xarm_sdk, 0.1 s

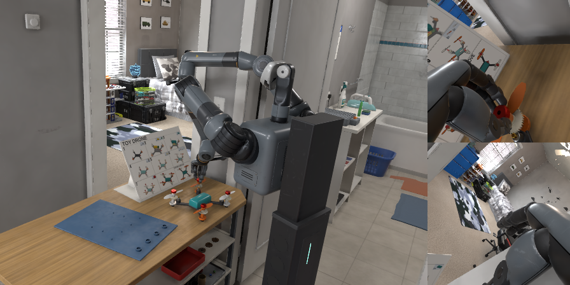R 685 -27 470, 24 -36 -90, 86 -36 37, 96, tips 17 -13 122, 29 106 123, 6 107 125, -18 107 121. L 499 -22 88, 3 1 -100, -94 34 -3, 17, tips 17 -31 123, 25 -65 124, 6 -64 124, -14 -42 56. Base. Camera -718 1024 828, 70 -64 -32, -65 -75 8
right.set_servo_cartesian([685.4, -26.5, 470.2, 157.8, 12.7, 62.4])
right.set_gripper_position(850)
right.move_thumb(16.9, -12.7, 121.9)
right.move_index(29.1, 106.0, 123.5)
right.move_middle(5.6, 107.0, 124.6)
right.move_ring(-18.0, 106.8, 121.1)
left.set_servo_cartesian([498.8, -22.4, 87.5, -178.5, 1.1, -109.9])
left.set_gripper_position(147)
left.move_thumb(17.4, -31.3, 122.9)
left.move_index(25.1, -64.6, 124.4)
left.move_middle(5.6, -64.4, 123.9)
left.move_ring(-13.5, -42.4, 56.1)
base.move(0.0, 0.0, 0.0)

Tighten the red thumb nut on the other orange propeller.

right.set_servo_cartesian([685.4, -26.4, 470.0, 157.8, 12.7, 62.4])
right.move_thumb(16.8, -12.7, 121.9)
right.move_index(29.1, 105.9, 123.5)
left.set_servo_cartesian([498.9, -22.3, 87.3, -178.7, 1.2, -120.8])
left.set_gripper_position(13)
left.move_thumb(19.1, -48.2, 118.0)
left.move_index(24.1, -55.3, 121.4)
left.move_middle(5.6, -56.1, 120.7)
left.move_ring(-13.4, -42.3, 56.4)
base.move(0.1, 0.0, 0.0)
